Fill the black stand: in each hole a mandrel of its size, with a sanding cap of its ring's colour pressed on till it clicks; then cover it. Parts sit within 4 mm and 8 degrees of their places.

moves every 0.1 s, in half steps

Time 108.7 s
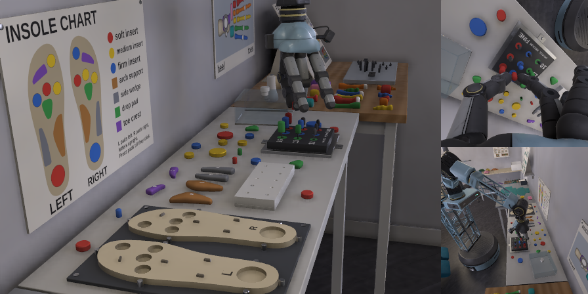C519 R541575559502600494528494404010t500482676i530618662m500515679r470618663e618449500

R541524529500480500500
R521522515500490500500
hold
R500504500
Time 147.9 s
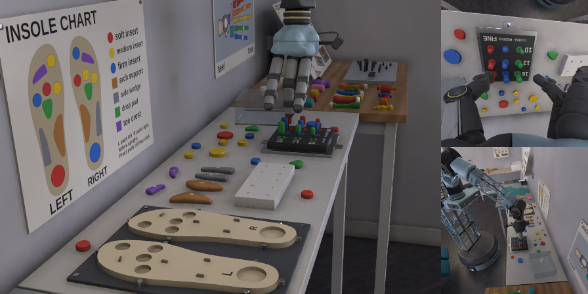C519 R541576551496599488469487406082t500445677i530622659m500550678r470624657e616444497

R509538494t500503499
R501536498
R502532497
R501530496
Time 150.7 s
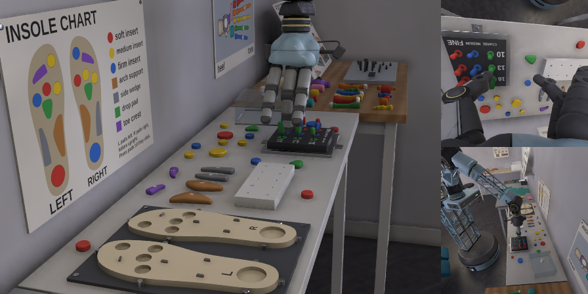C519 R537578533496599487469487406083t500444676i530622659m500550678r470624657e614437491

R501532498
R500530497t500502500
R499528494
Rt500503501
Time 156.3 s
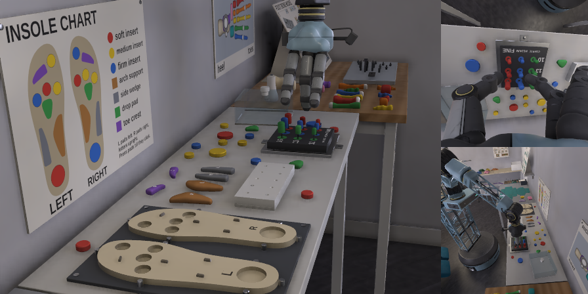C519 R549574562497599489469489406044t500464676i530621660m500532678r470624657e620446499

R487474607506500499500t500502500i500504496m500498500r500501500
R488478609507500497500t500505500m500495500
R487482607507500497500t500505500r500501499
R487486597508500499500t500501500m500499500
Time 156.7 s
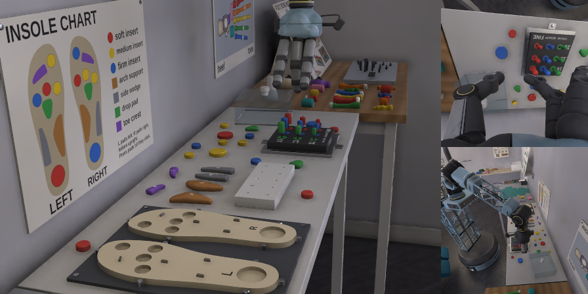C519 R547569584498600492469492405038t500468676i530620661m500529678r470624658e614460504

R490494579t500502499i500503498m500497499r500499501
R493506554506500499500t500501500i500505496m500499500r500502498
R495512531t500502500i500503497m500497500r500502498
Ri500499500m500498500r500499500
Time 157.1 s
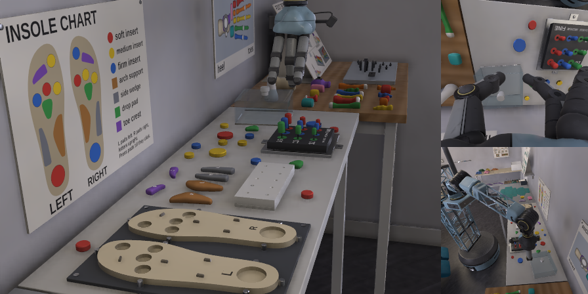C519 R545569596498600494469494405035t500469676i530623659m500527678r470622659e609473507

Ri500498502r500499501
Ri500505496m500501500r500505496
Ri500505496r500505496
Ri500505496r500505496 B501500500
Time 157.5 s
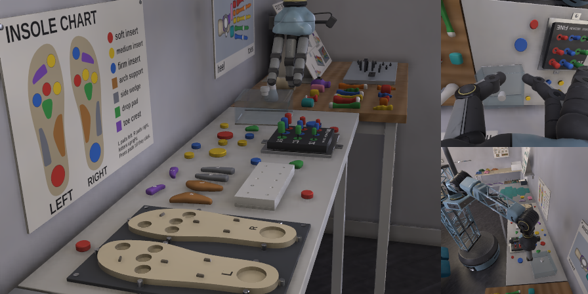C519 R545569597499600495469495405033t500470676i530622659m500527678r470622659e609473507

B510500500
B525500500
Ri500502498 B541500500
Rr500502498 B548500500
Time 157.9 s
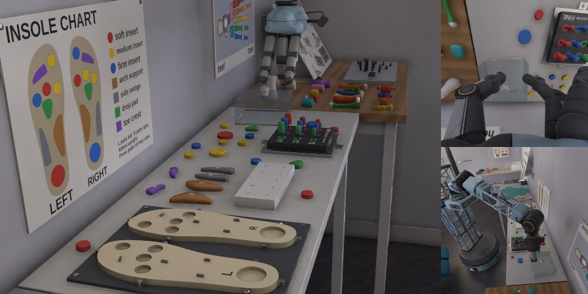C519 R539569602498600495469495405034t500470676i530623659m500527678r470623658e602473512

B546500500
B534500500
hold
hold
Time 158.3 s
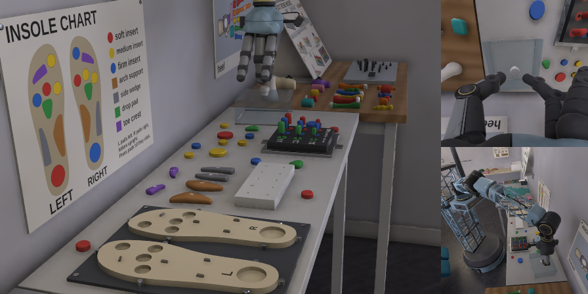C519 R527570611499600495469495405034t500470676i530623659m500527678r470623659e591473521

hold
hold
hold
hold
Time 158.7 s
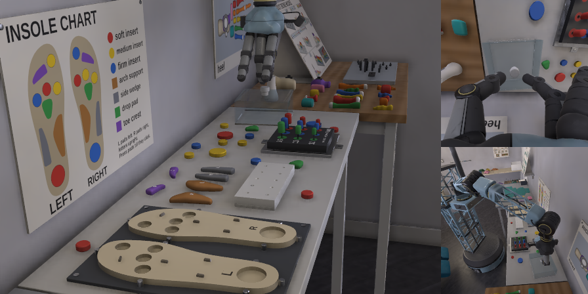C519 R528570611499600495469495405034t500470676i530623659m500527678r470623659e591473521

R500498500
hold
hold
hold
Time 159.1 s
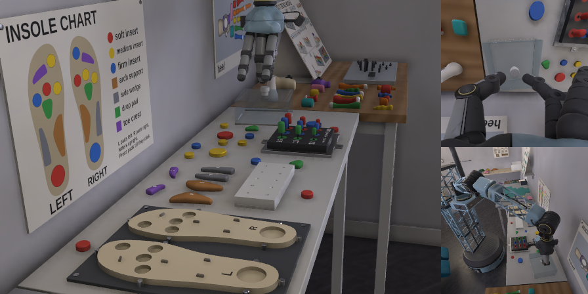C519 R528569611498600495469495405034t500470676i530623659m500527678r470623659e591473521

R498512499
R497528498t500501500i500502498m500499500r500502498
R498538496t500504500m500496500
R498536499
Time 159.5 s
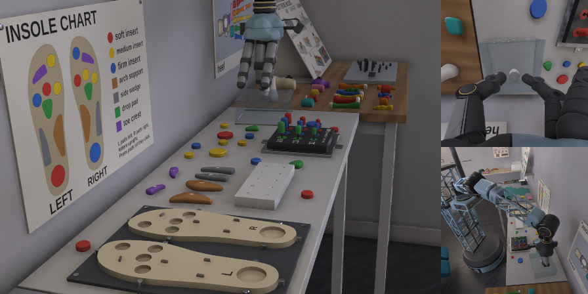C519 R528575611499600495469495405030t500472676i530622659m500525678r470622659e591475521

R501526498t500504500m500496500
R500516500t500504500m500496500
Rt500504500m500496500
Rt500504500m500496500
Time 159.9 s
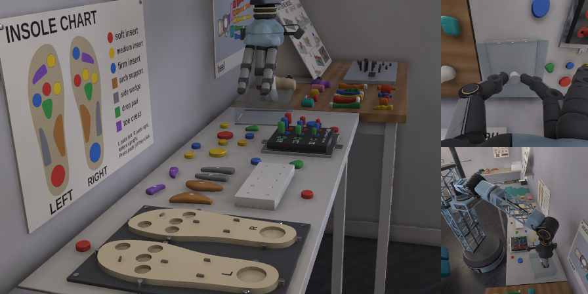C519 R528577611499600495469495405022t500476675i530622659m500521678r470622660e591477522

Rt500504500m500501500
Rt500501500m500497499
Rt500506498i500499500m500488496r500500499
R498490499t500511496i500496503m500480492r500496503
R498468499t500513495i500493505m500478491r500493506
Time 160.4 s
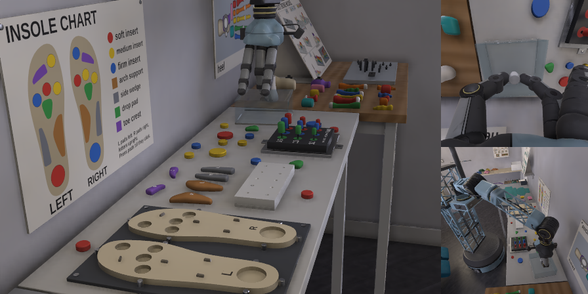C519 R528577611499600495469495405018t500478675i530616665m500519677r470616664e591477522

R503438490t500514495i500494504r500494505
R509412470500502500500i500496503r500495503
R516406447r500496503e544388473
R521412429500504500500i500501499r500498501e555378468
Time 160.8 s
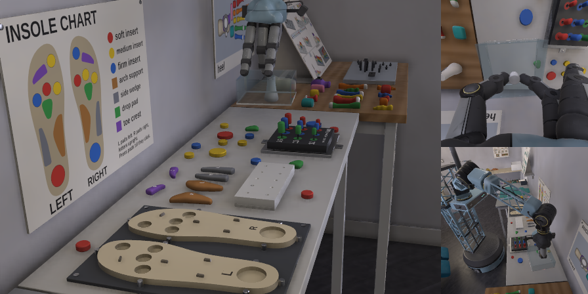C519 R530561603498600496468496405017t500478675i530608670m500519677r470608671e595461518

R526426413500504500500e556378459
R528436402499504502500
R528448392497506500500r500496502
R532460390497506500500r500494503
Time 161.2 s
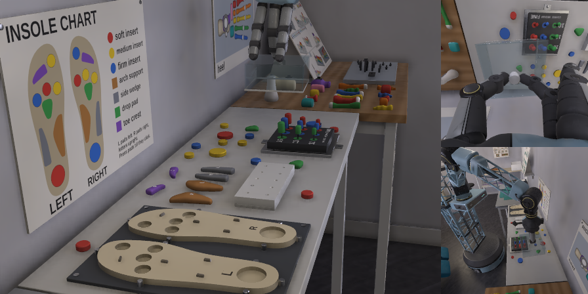C519 R535549583498600497464496407017t500478675i530603673m500519677r470606671e606437508

R532476387498506499500
R533490386498506499500r500494503
R531514389497506500500r500494503
R528544399497504500500
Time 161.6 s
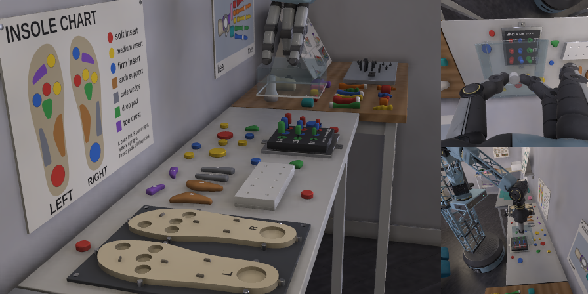C519 R542549561497600497460496408017t500478675i530603673m500519677r470599675e612420496

R524570421497504500500r500495502
R515586449
R506584475
R501566491
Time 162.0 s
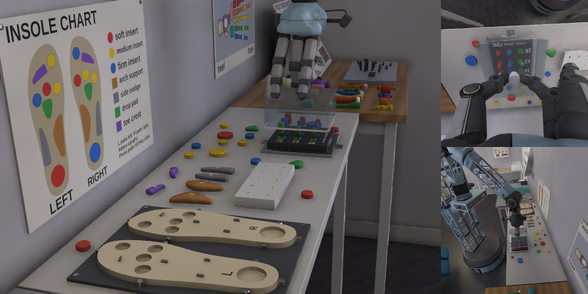C519 R544566552497600496459495409017t500478675i530603673m500519677r470595676e612420496

R501542498
hold
R500504500
hold
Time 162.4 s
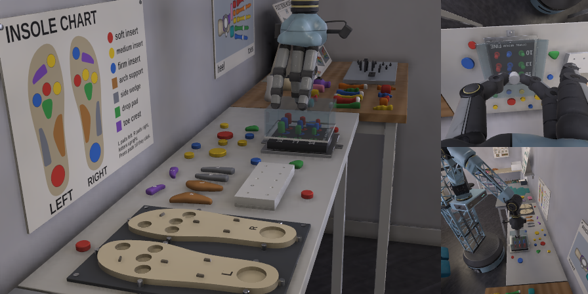C519 R544570552497600496459495409017t500478675i530603673m500519677r470595676e611423499

hold
R500500503500502500500
R502504504500504500500
R503510502500504500500
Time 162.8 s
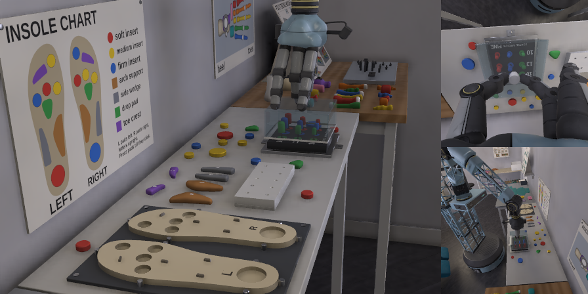C519 R545570552497600496457495410017t500478675i530603673m500519677r470595676e610424499

R502514501
R500516500
R500518500
R501516498
